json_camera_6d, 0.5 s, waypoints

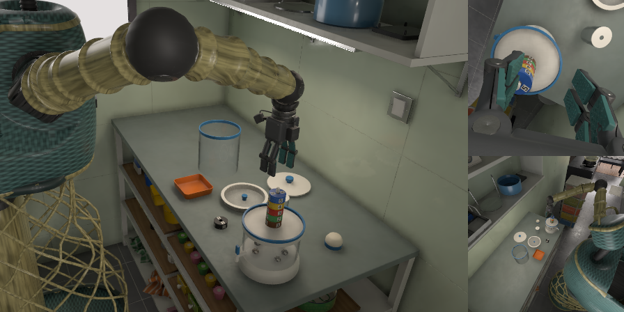R 123 24 1193, -6 88 47, 73 -28 62, 66. Base. Camera 884, 7 -88 -47
{"arm": {"position": [0.123, 0.024, 1.193], "rotation": [-0.682, -0.382, 0.624, 0.729, -0.283, 0.623], "gripper": 0.066}, "base": [0.000, 0.000, 0.000]}

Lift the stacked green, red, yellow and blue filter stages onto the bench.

{"arm": {"position": [0.108, 0.053, 1.156], "rotation": [-0.682, -0.376, 0.627, 0.729, -0.278, 0.626], "gripper": 0.066}, "base": [0.000, 0.000, 0.000]}
